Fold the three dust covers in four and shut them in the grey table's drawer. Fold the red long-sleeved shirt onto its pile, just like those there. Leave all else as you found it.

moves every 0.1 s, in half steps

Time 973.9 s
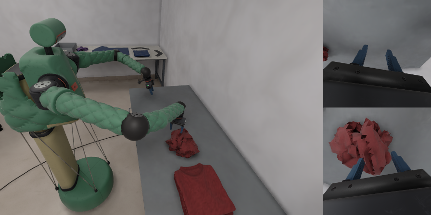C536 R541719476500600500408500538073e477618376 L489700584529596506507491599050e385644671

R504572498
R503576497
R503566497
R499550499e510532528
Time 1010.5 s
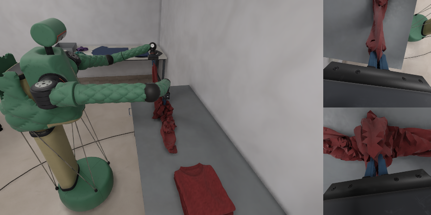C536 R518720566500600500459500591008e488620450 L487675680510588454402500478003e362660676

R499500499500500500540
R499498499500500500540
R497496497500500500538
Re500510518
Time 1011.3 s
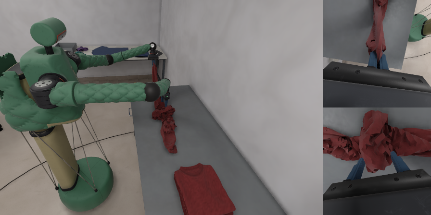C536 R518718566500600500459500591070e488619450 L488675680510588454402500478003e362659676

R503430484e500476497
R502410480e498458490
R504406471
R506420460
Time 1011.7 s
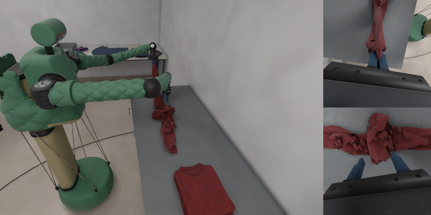C536 R519701561500600500459500591070e488609444 L487675680510588454402500478003e362660676

R512446441
R515472423500500500503e503496452
R519494410e501498442
R520504403e501508439
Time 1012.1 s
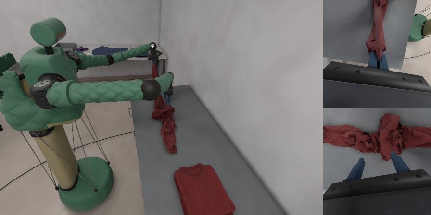C536 R522696548501600500459500591070e488604430 L488675680510588454402500478003e362659676

R520510397e499518432 L496496499
R521510395e496516429
R521510398e495516437
R521510398500502500503e492512437
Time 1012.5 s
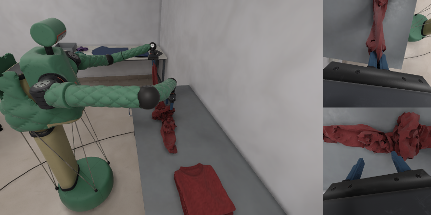C536 R527699525501600500459500591077e487605412 L487675680510588454402500478003e362659676

R521510398e491516438
R523510397e488514436
R521510398e488518441
R521510398500500500503e485514441
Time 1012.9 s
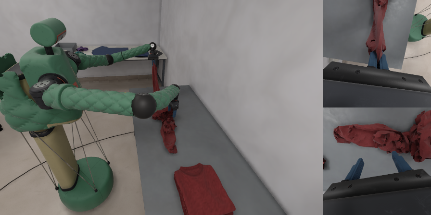C536 R532702505500600500459500591080e483606396 L487675680510588454402500478003e362659676

R520510397
R521510398
R518508411
R512506436e493514478
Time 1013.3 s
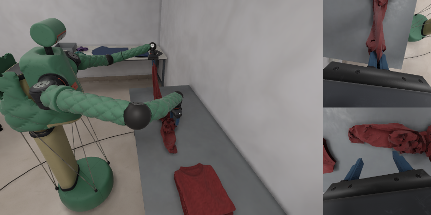C536 R536704486500600501459500591079e478608381 L487675680510588454402500478003e362660676

R506502463e500506497
hold
hold
hold
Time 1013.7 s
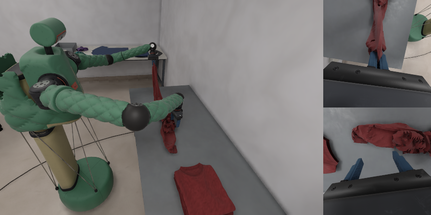C536 R537705483500600500459500591079e477607378 L487675680510588454402500478003e362659676

R498498496500498500500
R500502492500492500500
R501508487500484500495
R502516483500474500500
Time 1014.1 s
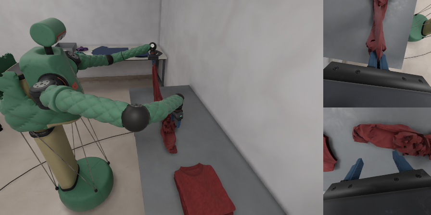C536 R537706482500600500452500588079e477608378 L488675680510588454402500478003e362659676

R502522480500468500491
R503524479500464500500
R504524477500462500496e505522507
R503524476500462500500e505520507
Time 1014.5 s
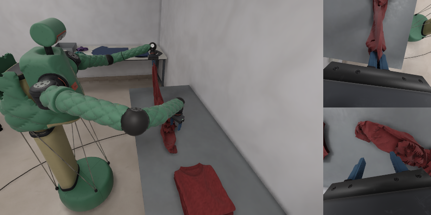C536 R538712478500600500431500573066e476612376 L488675680510588454402500478003e362660676

R503522476500464500496e505522507
R503524476500464500500e505522507
R504526477501464499496e505524507
R504524477501462499500e505524507
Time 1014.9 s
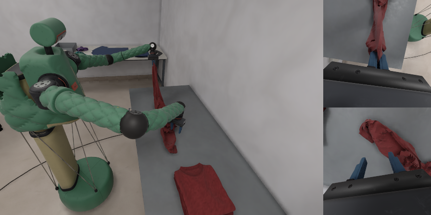C536 R539717474500600500415500552059e475614374 L487675680510588454402500478003e362659676

R503524476500462500496e505524507
R502524477500462500500e506520511
R503524479499464499497e506522511
R504524477499464499500e503526505
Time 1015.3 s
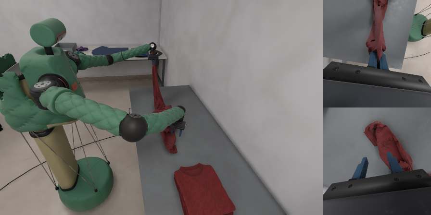C536 R540723469500600500404500528052e475617372 L487675680510588454402500478003e362660676

R504522477501464499496e503522505
R503526476501462499500
R502526477500462500496
R504524477500462500500
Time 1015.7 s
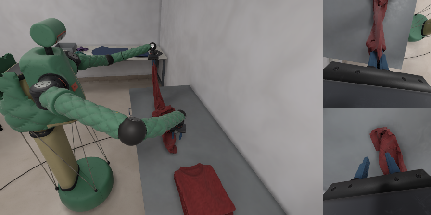C536 R541728465500600500400500501044e474620370 L487675680510588454402500478003e362660676

R504522477500464500496
R504524477500462500500
R503528479500464500500e508522515
R502542480500474500500e510528519
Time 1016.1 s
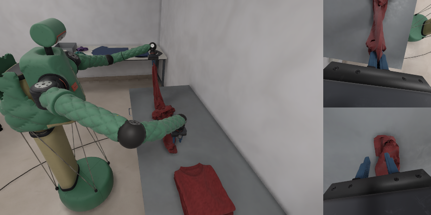C536 R542735461500600500403500476040e473623369 L487675680510588454402500478003e362660676

R502556483501484499500e511532523
R501558487501492499500e510540522
R499550489e510536522
R498528493
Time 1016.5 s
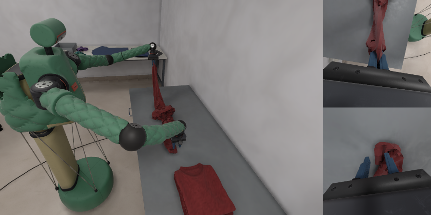C536 R543746459500600500404500471040e474629370 L488675680510588454402500478003e362660676

hold
hold
hold
R499498499
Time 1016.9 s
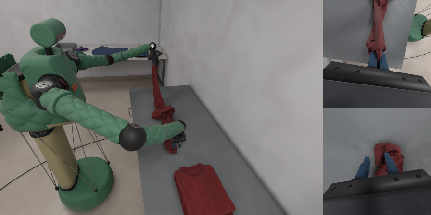C536 R543746459500600500404500471040e474629370 L487675680510588454402500478003e362660676

hold
hold
R500498500
hold
hold
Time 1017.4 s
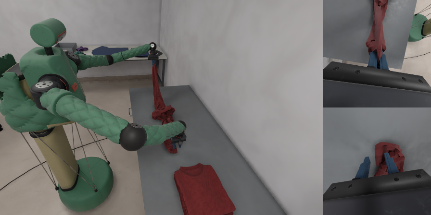C536 R543746459500600500404500471040e474629371 L487675680510588454402500478003e362660676

R497498497
hold
R496502499
R493512502
R492524503
R495528503
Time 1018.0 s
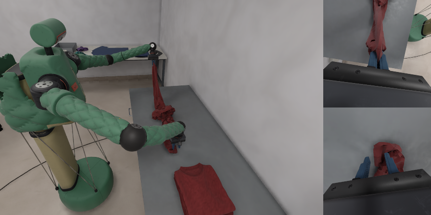C536 R542749460500600500404500471040e474631371 L487675680510588454402500478003e362660676

R497528500
R500522497
R498516496
R497506497
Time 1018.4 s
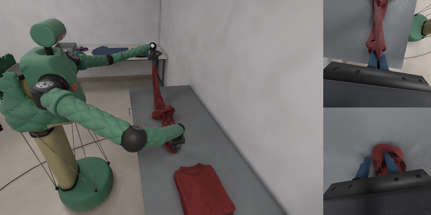C536 R542754460500600500404500471040e475634373 L488675680510588454402500478003e362660676

hold
R497502497500500500486
hold
hold
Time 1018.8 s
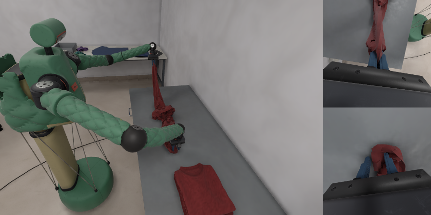C536 R542754460500600500404500471026e475634373 L487675680510588454402500478003e362660676

hold
R498502496499500499490
R498502496499500499490
R500502497500500500497
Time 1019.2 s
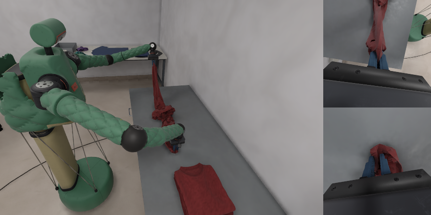C536 R542754460500600500404500471016e475634373 L487675680510588454402500478003e362660676

hold
hold
R498502496500500497497
hold
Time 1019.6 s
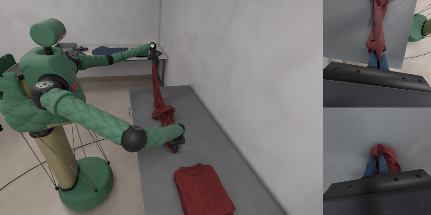C536 R542754460499600500404499471011e475634373 L487675680510588454402500478003e362660676

hold
R498502496500500500495
R498502496500500500495
hold
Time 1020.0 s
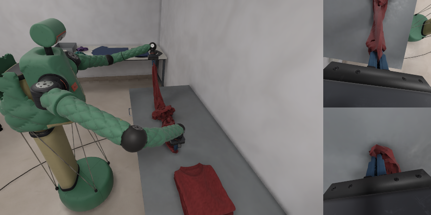C536 R542754460500600500404500470003e475634373 L487675680510588454402500478003e362660676

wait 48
R500492497499504499500
R500480497499510499500
R501460496500516500500e503484505
R500444494501524499500e503474503
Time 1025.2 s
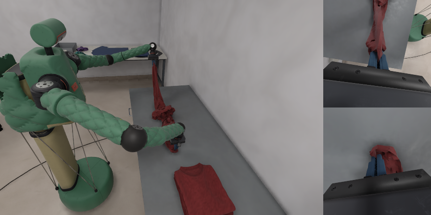C536 R542751460500600500403500477003e475632372 L488675680510588454402500478003e362660676

R500434494501526499500
R501432496500528500500
R501442496499524501500
R503456497500520500500
